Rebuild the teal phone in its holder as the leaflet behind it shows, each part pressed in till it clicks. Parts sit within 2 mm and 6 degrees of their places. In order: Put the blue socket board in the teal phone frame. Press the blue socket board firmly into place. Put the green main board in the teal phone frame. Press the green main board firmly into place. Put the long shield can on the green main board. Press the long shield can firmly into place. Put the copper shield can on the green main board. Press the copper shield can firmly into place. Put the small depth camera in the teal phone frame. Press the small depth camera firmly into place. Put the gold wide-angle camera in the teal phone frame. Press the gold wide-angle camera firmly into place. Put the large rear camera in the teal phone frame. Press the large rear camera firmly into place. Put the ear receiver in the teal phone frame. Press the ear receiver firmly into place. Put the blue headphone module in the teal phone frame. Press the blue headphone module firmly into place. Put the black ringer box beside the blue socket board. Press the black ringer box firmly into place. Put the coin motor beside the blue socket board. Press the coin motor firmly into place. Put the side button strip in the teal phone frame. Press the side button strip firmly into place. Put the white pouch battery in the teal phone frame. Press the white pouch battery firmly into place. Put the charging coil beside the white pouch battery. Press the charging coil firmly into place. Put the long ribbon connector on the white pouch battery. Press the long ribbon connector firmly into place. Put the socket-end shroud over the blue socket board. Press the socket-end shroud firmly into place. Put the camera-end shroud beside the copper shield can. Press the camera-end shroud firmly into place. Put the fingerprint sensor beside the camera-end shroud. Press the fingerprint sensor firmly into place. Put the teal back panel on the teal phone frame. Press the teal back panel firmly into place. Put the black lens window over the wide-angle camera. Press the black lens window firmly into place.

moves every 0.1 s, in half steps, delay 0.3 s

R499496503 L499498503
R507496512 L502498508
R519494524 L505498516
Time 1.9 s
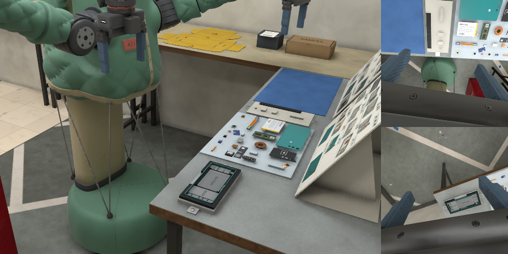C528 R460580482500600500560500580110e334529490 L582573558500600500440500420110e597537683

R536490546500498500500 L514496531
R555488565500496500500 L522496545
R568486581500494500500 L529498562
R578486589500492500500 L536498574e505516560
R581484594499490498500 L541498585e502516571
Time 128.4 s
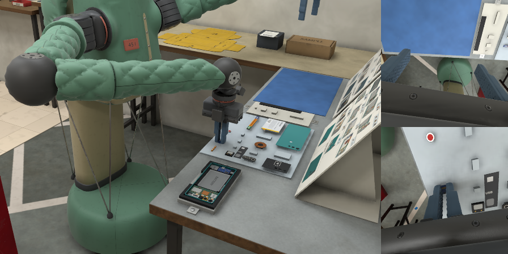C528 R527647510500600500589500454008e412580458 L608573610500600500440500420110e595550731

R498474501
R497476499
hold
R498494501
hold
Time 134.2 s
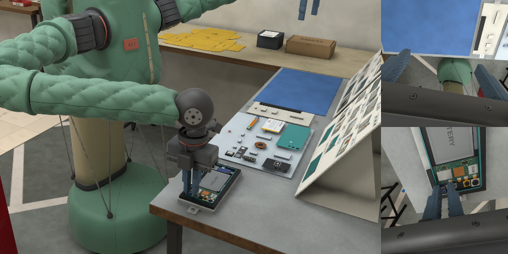C528 R504644441501600500589499454002e379582459 L608573610500600500440500420110e595550731

R497516502
R499520503
R499522503501500502500
hold
hold
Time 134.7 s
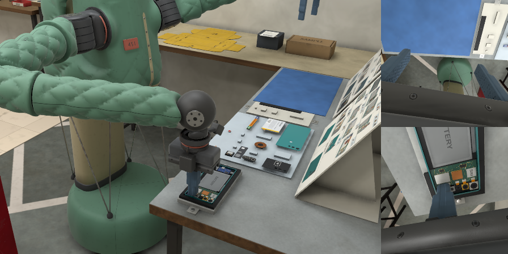C528 R505645441501600499589499454000e379582459 L608573610500600500440500420110e595550731

hold
R498504504
R501484509500500500531
R515462533
R530442563
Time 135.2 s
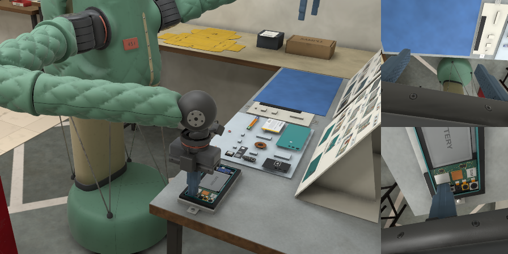C528 R505645441500600499589500454000e380582459 L608573610500600500440500420110e595550731

R544448590e551478496
R552464604e562476496
R556480611
R558490610
R557502608
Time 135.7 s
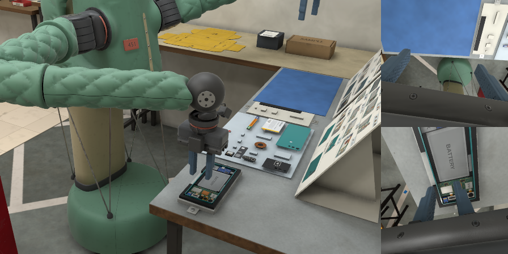C528 R511636452500600499589500454031e384579458 L608573610500600500440500420110e595550732

R554510603502500499500e583500500
R544516588e573500501
R534518570e562502503
R523524551
R514524531
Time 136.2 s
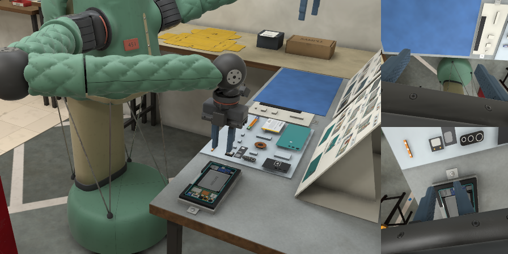C528 R526635480500600499589500454031e401576458 L608573610500600500440500420110e595550731

R506516515
hold
R498498501
hold
hold
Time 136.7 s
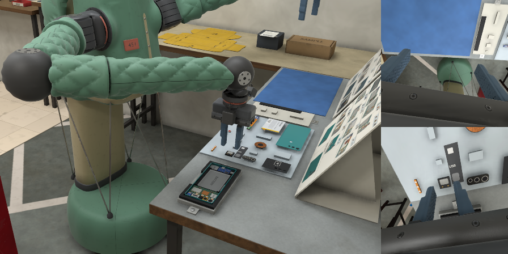C528 R532641492500600500589500454031e411577458 L608573610500600500440500420110e595550731

hold
R497498499
R496498498
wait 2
R498498501
hold
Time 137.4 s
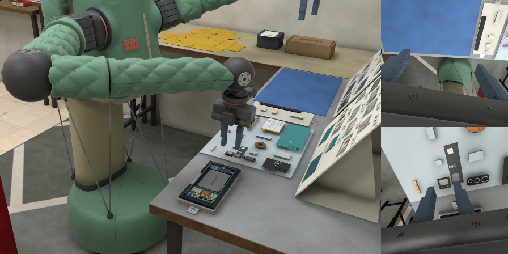C528 R532641492500600500589500454031e411577458 L608573610500600500440500420110e595550732

R498504501
R498514501
R498520501
R498518501
R498514501
R498512501
R498506501
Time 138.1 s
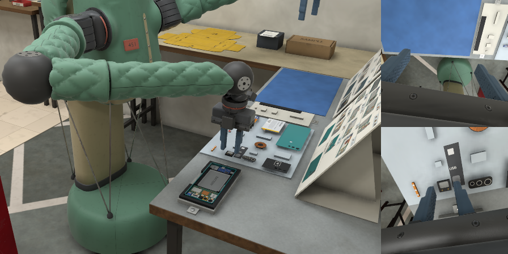C528 R532645492500600500589500454031e411579458 L608573610500600500440500420110e595550731

R498502501
hold
R497498499500500500497
R497496499500500500496
hold
R498498501500500500497
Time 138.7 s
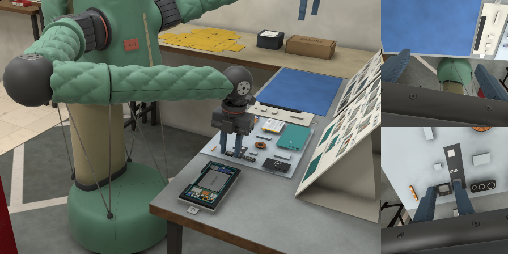C528 R532648492500600500589500454031e411580458 L608573610500600500440500420110e595550731

hold
R498498501500500500497
hold
hold
R498494501500500500497
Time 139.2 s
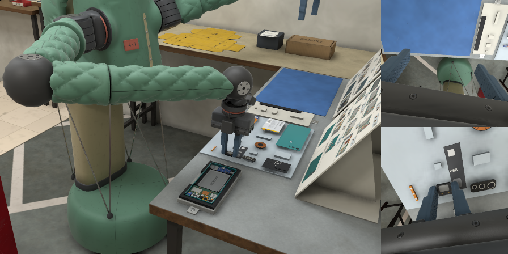C528 R532648492500600500589500454024e411580458 L608573610500600500440500420110e595550731

R498490501
R498484501500500500496
R498476501500500500508
R498474501
R498476501
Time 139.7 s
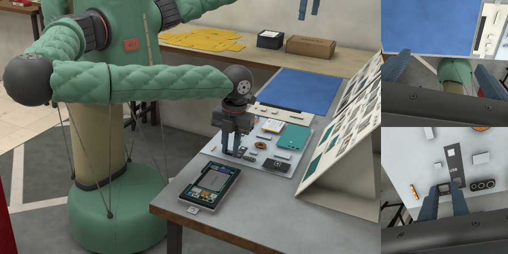C528 R532646492500600500589500454022e411580458 L608573610500600500440500420110e595550731

R498482501
hold
R498494501
hold
hold
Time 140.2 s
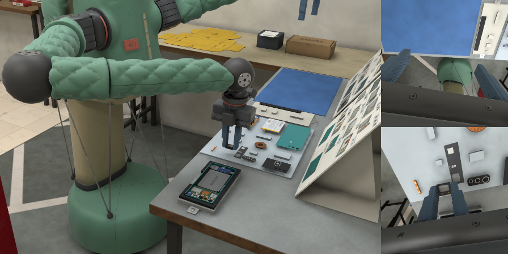C528 R532642492500600500589500454022e411578458 L608573610500600500440500420110e595550731

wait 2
R493482492
R487468482e493490500
R473462458e474488499
R460468435e460496498
R453486423e452510498
R458504432e460512498
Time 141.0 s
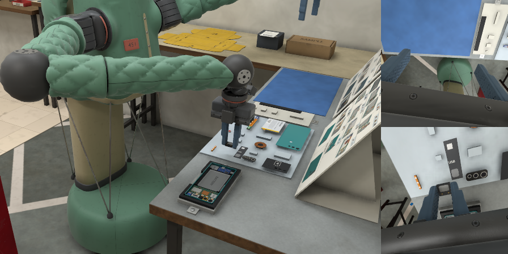C528 R531638490500600500589500454022e409577458 L608573610500600500440500420110e595550732

R467520448e474514499
R477526465
R487526482
R492524491
R496518498
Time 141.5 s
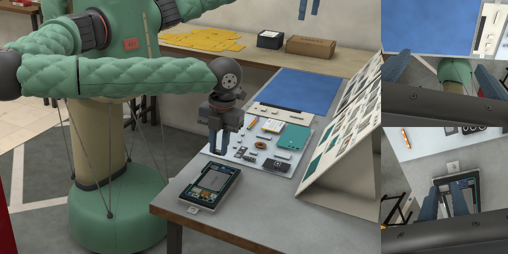C528 R521637474500600500589500454022e396577458 L608573610500600500440500420110e595550732

R498514501
hold
hold
hold
hold
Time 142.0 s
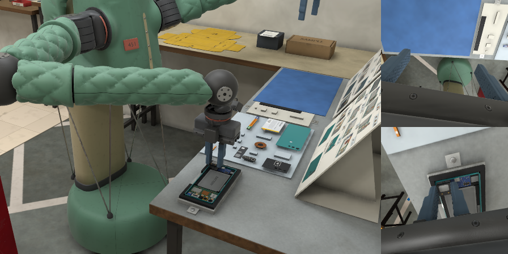C528 R519643471500600500589500454022e394580457 L608573610500600500440500420110e595550731

hold
R501496502
hold
R499496503
hold
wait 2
